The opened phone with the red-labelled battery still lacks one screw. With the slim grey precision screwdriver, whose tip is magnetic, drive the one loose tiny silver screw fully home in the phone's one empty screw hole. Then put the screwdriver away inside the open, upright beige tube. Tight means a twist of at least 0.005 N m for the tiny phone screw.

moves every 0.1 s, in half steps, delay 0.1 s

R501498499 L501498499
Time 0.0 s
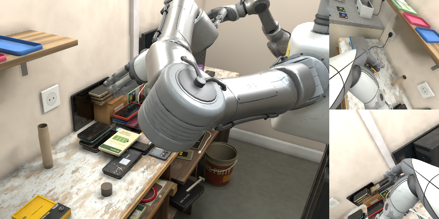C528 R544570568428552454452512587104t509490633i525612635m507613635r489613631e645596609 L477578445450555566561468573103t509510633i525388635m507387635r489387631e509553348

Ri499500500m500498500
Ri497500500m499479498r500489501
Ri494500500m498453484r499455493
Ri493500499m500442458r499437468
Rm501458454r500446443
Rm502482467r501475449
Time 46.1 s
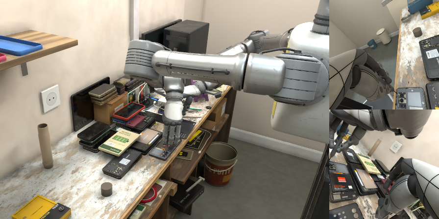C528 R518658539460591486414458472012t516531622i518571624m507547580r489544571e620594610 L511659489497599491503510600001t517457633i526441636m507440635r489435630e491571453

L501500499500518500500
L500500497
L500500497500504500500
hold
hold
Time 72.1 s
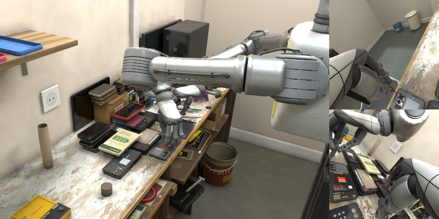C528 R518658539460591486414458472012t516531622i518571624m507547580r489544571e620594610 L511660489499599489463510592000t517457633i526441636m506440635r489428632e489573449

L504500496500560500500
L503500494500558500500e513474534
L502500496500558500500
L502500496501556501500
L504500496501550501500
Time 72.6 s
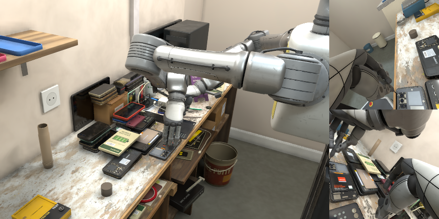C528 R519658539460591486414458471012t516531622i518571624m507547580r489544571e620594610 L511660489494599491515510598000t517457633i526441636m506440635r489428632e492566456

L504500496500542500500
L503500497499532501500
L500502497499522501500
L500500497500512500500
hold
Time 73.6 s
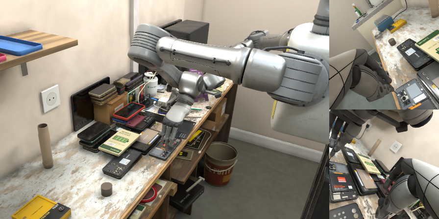C528 R518658539460591486414458472012t516531622i518571624m507547580r489544571e620594610 L512659489492599493541510590000t517457633i526441636m506440636r489428632e493563459

L499496499500458500500
L499498499500442500500
L497498500500426500500
L497498500500414500500
L497500500500410500500
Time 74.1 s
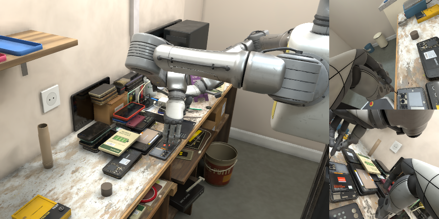C528 R518658539460591486414458472012t516531622i518571624m507547580r489544571e620594610 L511658489496599489487511599000t517457633i526441636m506440636r489428632e491570453

L496500498500408500500
L497500497501408499500
L496498496501410499500
L496498496501420499500
L497500494500434500500
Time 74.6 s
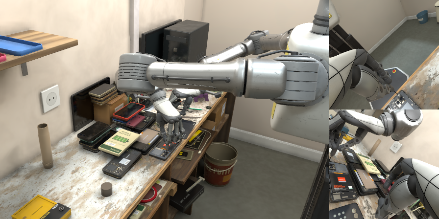C528 R518658539460591486414458471012t516531622i518571624m507547580r489544571e620594610 L510658489506599489420511559000t517457633i526441636m506440636r489428632e486578437

L499502496501450501500
L502502496503464500500
L500498497501480499500
hold
hold
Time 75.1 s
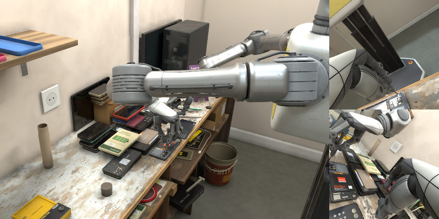C528 R518658539460591486414458471012t516531622i518571624m507547580r489544571e620594610 L510659489509599491407511534000t517457633i526441636m506440636r489428632e484580429

hold
hold
L503502497
L503506497
L501506499
L501504499
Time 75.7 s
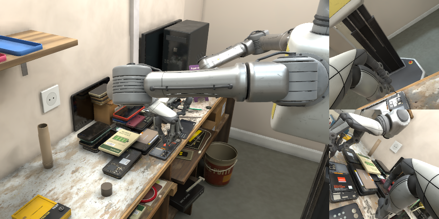C528 R518658539460591486414458471012t516531622i518571624m507547580r489544571e620594610 L510660489509599491407512535000t517457633i526441636m506440636r489428632e484580429

L501502499501508501500
L501502499500516500500
L501502499500526500500
L503502500500536500500
L504502499500546500500e511486553
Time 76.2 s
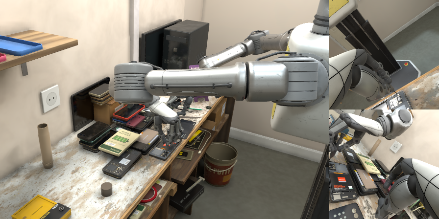C528 R518658539460591486414458472012t516531622i518571624m507547580r489544571e620594610 L510660489508599490414512550000t517457633i526441636m506440635r489428632e485580434

L504500499499554501500
L504500499500558503500
L504502499501560501500
L504502499500560500500
L503500497500560500500
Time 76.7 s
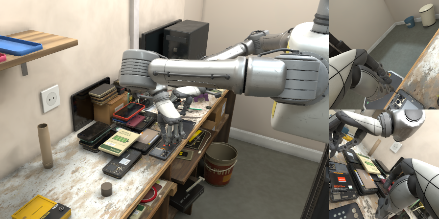C528 R518658539460591486414458472012t516531622i518571624m507547580r489544571e620594610 L511660489502599488449511585000t517457633i526441636m506440635r489428632e488575446

L504500496499558501500
L504500496500558500500
L504500496500560500500
L503500497501560501500
L504500496500558503500
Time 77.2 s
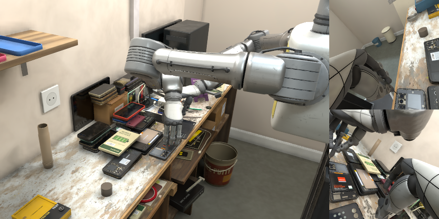C528 R518658539460591486414458472012t516531622i518571624m507547580r489544571e620594610 L511660489495599489499511599000t517457633i526441636m506440635r489428632e491569455

L504500496499556501500
L504500496500550500500
L502500496500542500500
L502500496500532500500
L501500499500522500500
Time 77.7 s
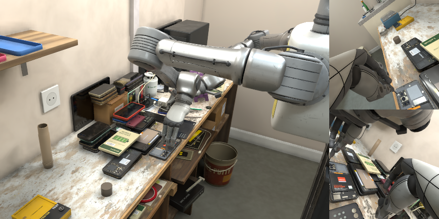C528 R518658539460591486414458471012t516531622i518571624m507547580r489544571e620594610 L512660489491599492540511591000t517457633i526441636m506440635r489428632e493564459

L501502499
hold
L500500497500500500500
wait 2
L500498497
L500494497501498501500
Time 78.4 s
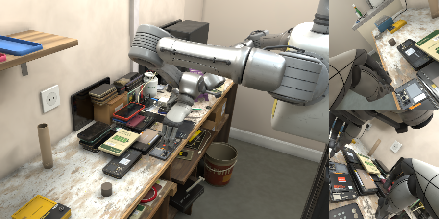C528 R518658539460591486414458472012t516531622i518571624m507547580r489544571e620594610 L512660489491599492544511589000t517457633i526441636m506440635r489428632e494563459

L500492497501488501500
L501492499500474500500
L500496500499456499500
L499498501500442500500
L497498500500426500500
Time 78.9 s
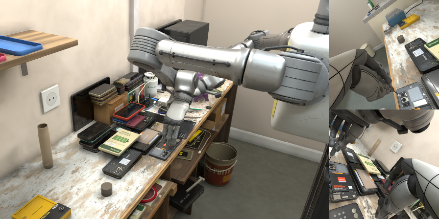C528 R518658539460591486414458472012t516531622i518571624m507547580r489544571e620594610 L512658489493599490517511598000t517457633i526441636m506440636r489428632e492566457

L496498498501416499500
L496500498501410499500
L496500498500408500500
L497498497500406500500
L496498496501410499500
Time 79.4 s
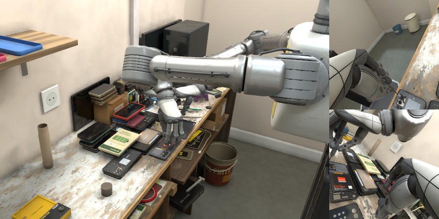C528 R518658539460591486414458472012t516531622i518571624m507547580r489544571e620594610 L511658489502599487441512580000t517457633i526441636m506440636r489428632e488575445

L496500496501420499500
L497500494500432500500e487514441
L499500496501450501500
L499500496503464500500
L500500497501480499500
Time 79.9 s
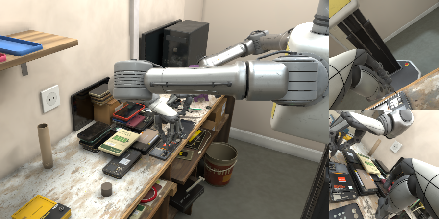C528 R518658539460591486414458471012t516531622i518571624m507547580r489544571e620594610 L510659489508599491408511537000t517457633i526441636m506440636r489428632e484579430

hold
hold
hold
L502502496
L502506496
hold
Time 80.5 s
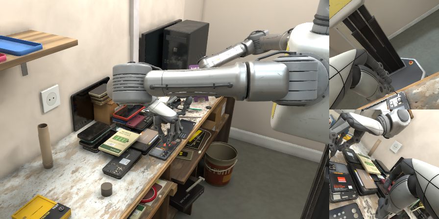C528 R518658539460591486414458471012t516531622i518571624m507547580r489544571e620594610 L510660489509599491407512534000t517457633i526441636m506440636r489428632e484580429

L501502499501502501500
L501502499500508500500
L501502499500516500500
L503502500500526500500
L503502500499536501500
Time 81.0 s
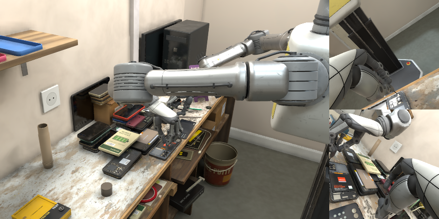C528 R518658539460591486414458472012t516531622i518571624m507547580r489544571e620594610 L510660489508599490411512544000t517457633i526441636m506440636r489428632e485579432

L503502500499546501500
L506500500500554500500
L506500500500558500500
L504500499500560500500
L504502496500560500500
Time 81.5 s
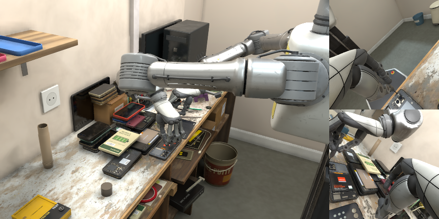C528 R518658539460591486414458472012t516531622i518571624m507547580r489544571e620594610 L511660489503599488441512580000t517457633i526441636m506440635r489428632e488576444

L504500496501560501500
L503502497500558503500
L504502499499558501500
L504500496500558500500
L504500496500560500500
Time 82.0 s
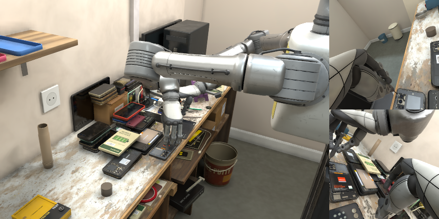C528 R519658539460591486414458472012t516531622i518571624m507547580r489544571e620594610 L511660489496599488488511599000t517457633i526441636m506440635r489428632e491571453

L504502496500560500500
L504500496501558501500
L504500496500550500500
L502500496500542500500
L502502496500530500500e507484513
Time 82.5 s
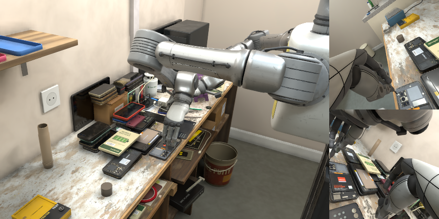C528 R519658539460591486414458472012t516531622i518571624m507547580r489544571e620594610 L512660489491599491535511593000t517457633i526441636m506440635r489428632e493565458

L502500496500522500500
L503500497500512500500
hold
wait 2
L500498497
L499494499501498501500
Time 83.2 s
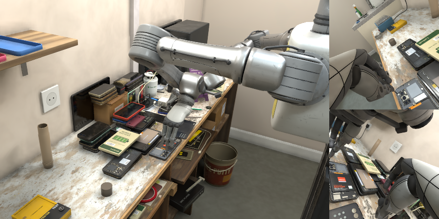C528 R518658539460591486414458472012t516531622i518571624m507547580r489544571e620594610 L512660489491599492544511589000t517457633i526441636m506440635r489428632e494563460

L500492500500488500500
L500492500500474500500
L500496500500456500500
L499498499500442500500
L497498500500426500500
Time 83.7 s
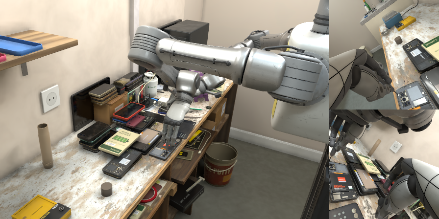C528 R518658539460591486414458472012t516531622i518571624m507547580r489544571e620594610 L512659489492599490523511597000t517457633i526441636m506440636r489428632e493566457

L497498500501416499500
L496500498501410499500
L494500497501408499500
L494500497500406500500
L496498496500408500500
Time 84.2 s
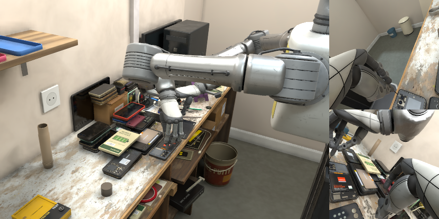C528 R518658539460591486414458472012t516531622i518571624m507547580r489544571e620594610 L511658489502599487448512585000t517457633i526441636m506440636r489428632e488575445

L497498494501420499500
L497500494501434499500
L499500496501450499500
L500502497501464499500
L500500497503480500500
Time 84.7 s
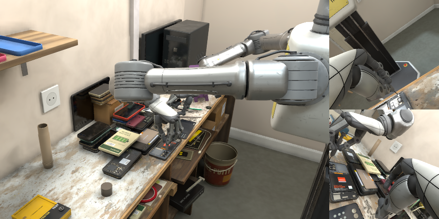C528 R518658539460591486414458471012t516531622i518571624m507547580r489544571e620594610 L510659489509599490409512540000t517457633i526441636m506440636r489428632e485580430

hold
hold
L503498497500500500500
hold
hold
L500502497
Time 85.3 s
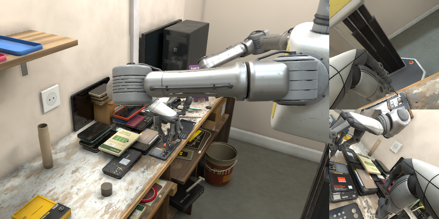C528 R518658539460591486414458471012t516531622i518571624m507547580r489544571e620594610 L510659489510599492407512534000t517457633i526441636m506440636r489428632e484580428

L500504497
L500504497
hold
L500500497
L501502499500502500500
